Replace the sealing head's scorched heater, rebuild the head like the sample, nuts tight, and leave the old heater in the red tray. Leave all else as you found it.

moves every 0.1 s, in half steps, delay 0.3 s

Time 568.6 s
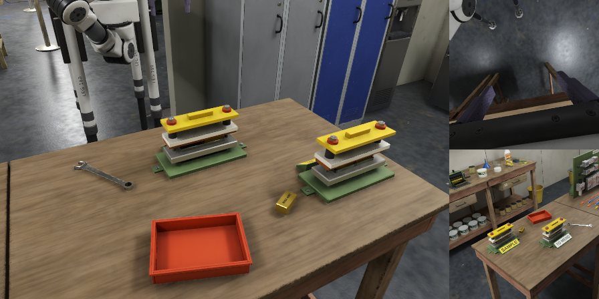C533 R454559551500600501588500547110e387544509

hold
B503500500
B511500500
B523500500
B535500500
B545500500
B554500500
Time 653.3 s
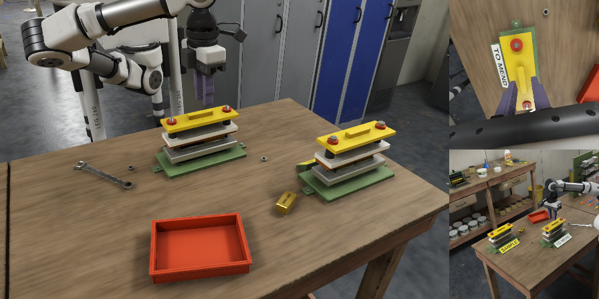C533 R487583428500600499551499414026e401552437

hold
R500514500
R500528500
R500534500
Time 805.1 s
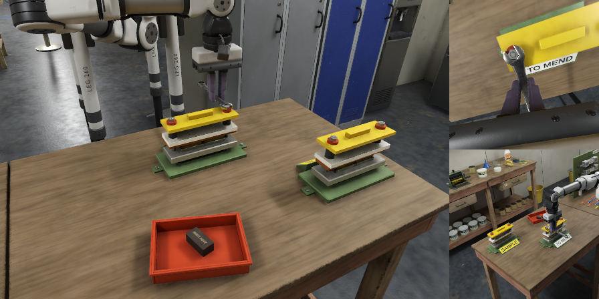C533 R495590448500600499408499462014e407532427

R517500503501532498500e514510492
R518500502500532496500
R518500502500532496500
R518498502501532498500
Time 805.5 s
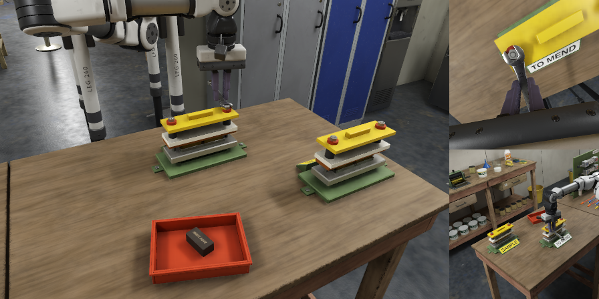C533 R497590449499600500402499480014e410533426

R519498500501534498500e513492498
R519498500499532497500e513504494
R514500499499522497500e510508495
hold
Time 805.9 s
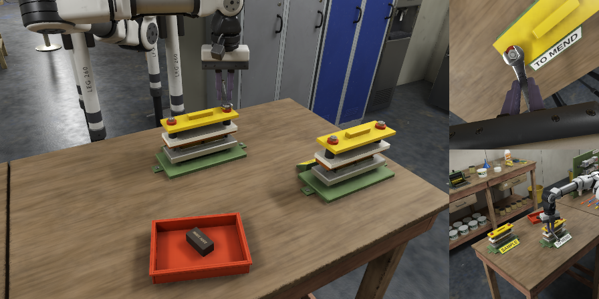C533 R500590450499600500400499498014e413532426

hold
hold
R503498499499500497500
R501498498499494497500
R498498499501488498500
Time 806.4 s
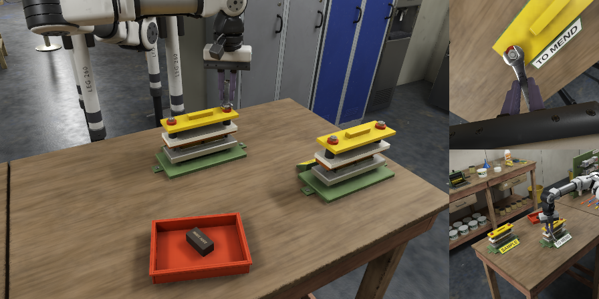C533 R501590450499600500400499508014e415532425

R496498500501486498500
R496500502500488500500
R496500510
R495500520
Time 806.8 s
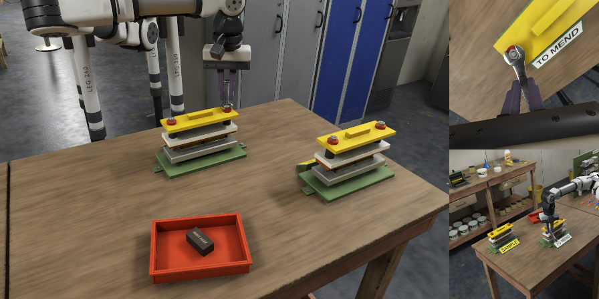C533 R500590450500600500400500502014e414533425

R493496526
R495488520
R498478508501496498500
R490466494500482500500
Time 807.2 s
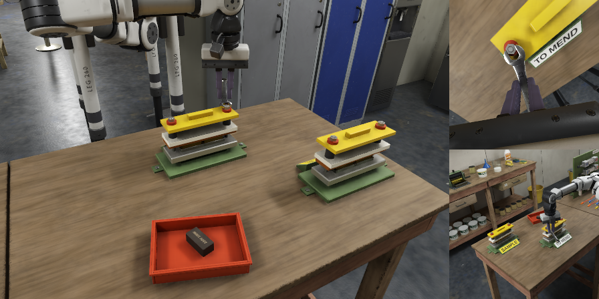C533 R499590453500600500400500499014e413533425

R481458486500462500500
R470464477500434500500
R459476471500412500500
R454494465499402502500e452534506
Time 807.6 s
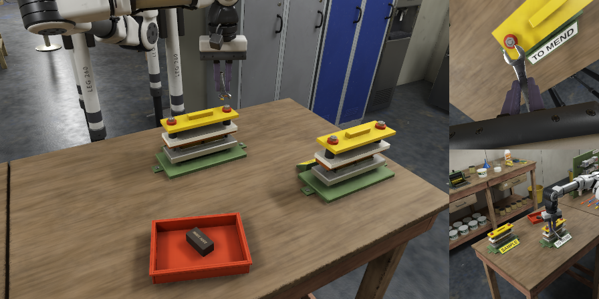C533 R498585453500600500401500490014e412532426

R453508466499404502500e444508519
R463526473499422502500e452508517
R472538481499446502500
R486540489500472500500
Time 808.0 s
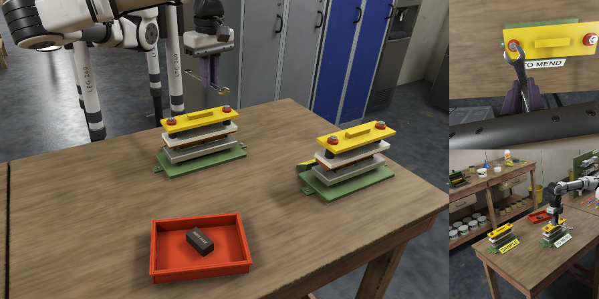C533 R489581447501600500425501434014e404539426

R496532495
R500516500
hold
R500500500
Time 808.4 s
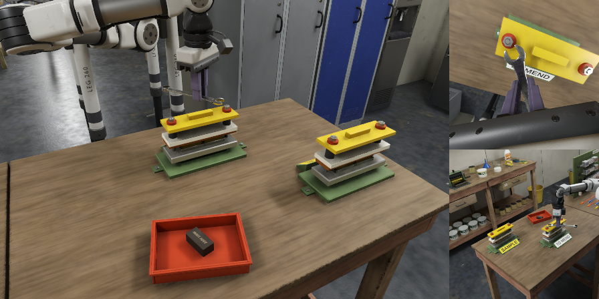C533 R484588444501600500451501413014e396543428

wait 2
R504502500
R507504500
R507504500499500502500
R505502499
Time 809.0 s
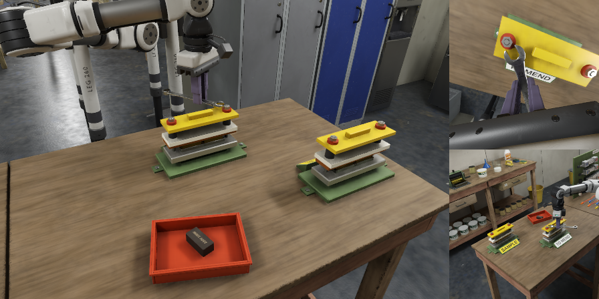C533 R484590444501600500451501413014e396544428

hold
R505498499
R508498498
R511500497
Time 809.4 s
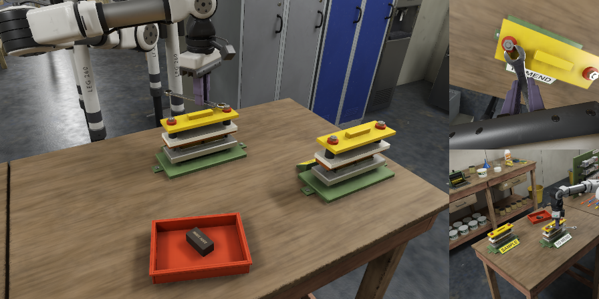C533 R486590443500600500451500413014e398544427

R513500498
R514500497
hold
hold
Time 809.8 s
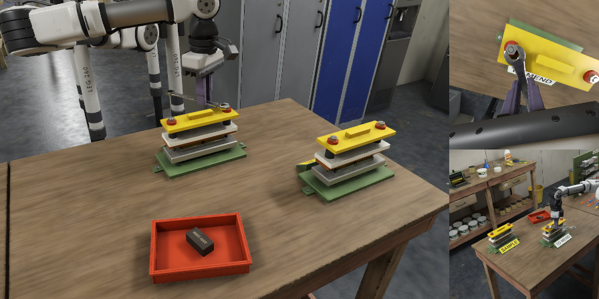C533 R487590443500600500451500413014e399544426

hold
R502498501500506500500
R506500506500516500500
R506500509500524500500
R508500510501526498500
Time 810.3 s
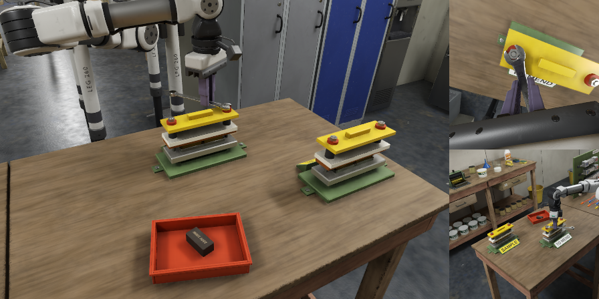C533 R489590443500600500451500413014e401543426

R508500510501526498500
R511500513501532498500
R512500514501534498500
R513500513501534498500
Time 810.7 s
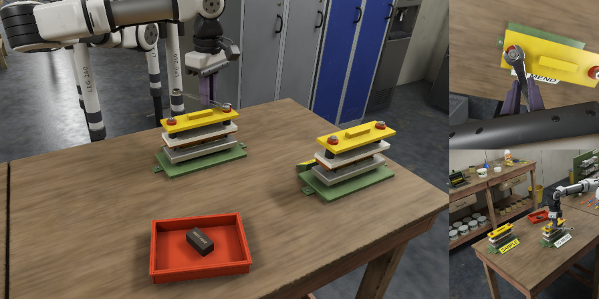C533 R490590444499600500441499419014e402541426

R513500513501532498500
R514500511501532498500
R514500511501534498500
R516500512501534498500
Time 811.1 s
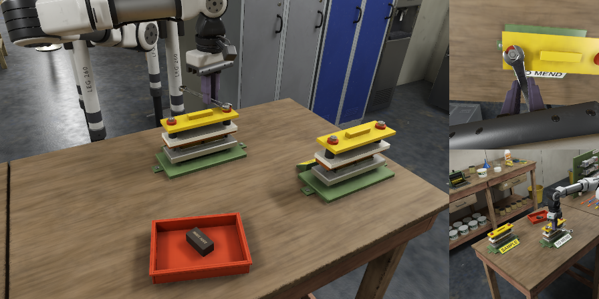C533 R491590445499600500427499431014e404538426

R517500510501534498500
R517500510502534497500
R518500509502534497500e513492498
R518500509502534497500
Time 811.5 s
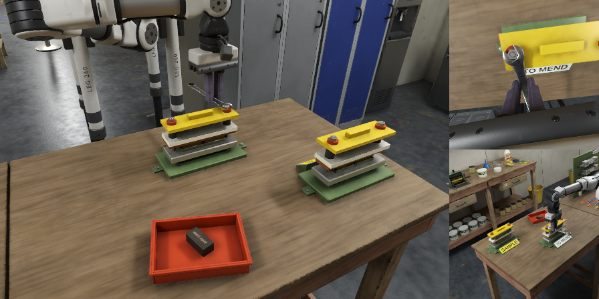C533 R493590447499600499416499446014e406535427

R519500507499534497500
R519500507500534496500
R524500507501536494500e513498498
R527498509503536495500e517512492
